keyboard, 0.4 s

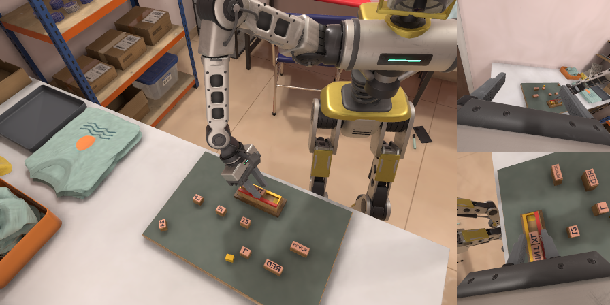R 23 743 455, 47 84 -27, -50 0 -87, 31. L 458 392 365, -80 24 -55, -58 -13 80, 110. Base. Camera 831, -7 78 62, 100 8 0

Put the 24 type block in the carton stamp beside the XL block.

R> a6 r19 w1
